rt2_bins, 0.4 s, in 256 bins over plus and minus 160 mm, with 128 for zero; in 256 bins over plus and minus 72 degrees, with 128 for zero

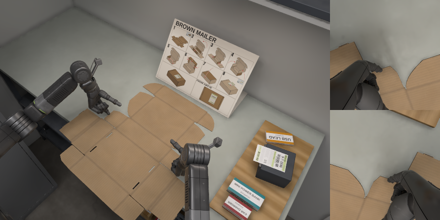R 598 -117 914, 27 81 -52, -17 -49 -86, 74, tips 15 -12 123, 16 110 122, 6 43 74, -10 40 66, -22 39 60. L 600 233 912, 25 -78 -58, 17 -55 82, 74, tips 15 12 123, 16 -111 122, 6 -43 74, -10 -40 66, -21 -39 60. Base. Camera 184 -390 1832, 48 38 -79, 64 -77 1

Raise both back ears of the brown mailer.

0 128 136 151 129 128 128 64 128 128 128 127 126 129 128 128 128 128 128 128 128 128 128 128 121 151 126 127 128 94 128 128 128 128 132 130 128 128 128 128 128 128 128 128 128 128 128 128
